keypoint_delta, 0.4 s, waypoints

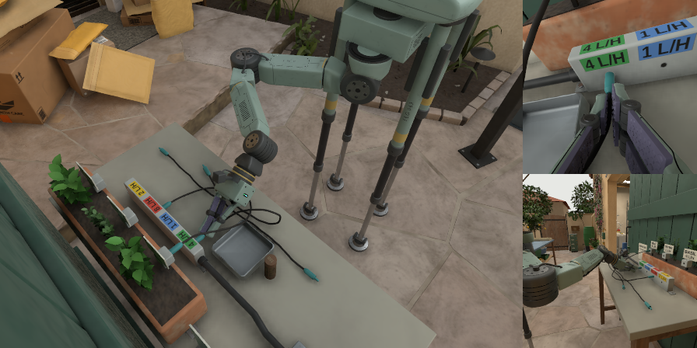R -134 827 482, -52 48 -70, -68 26 68, 5. Base. Camera 1709, 0 78 62, 100 0 0

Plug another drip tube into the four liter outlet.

R500499501511498490492505508 B499500500
